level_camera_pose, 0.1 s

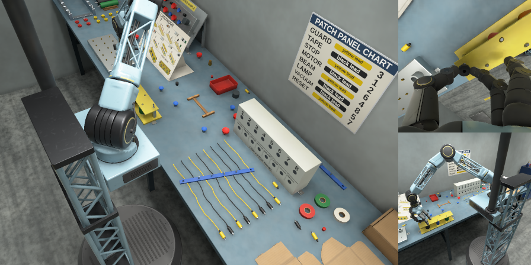R -341 1103 1417, -1 100 0, -9 0 -100, 22, tips 0 -24 175, 30 95 176, 0 21 178, -30 95 177. Base. Camera 1228, 5 76 65, 100 -6 0
R415776604499600500491500400022t500500500i500500500m500500500r500500500 B500500500

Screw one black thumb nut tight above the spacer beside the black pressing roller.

R415776604499600500491500400007t500509497m500485495
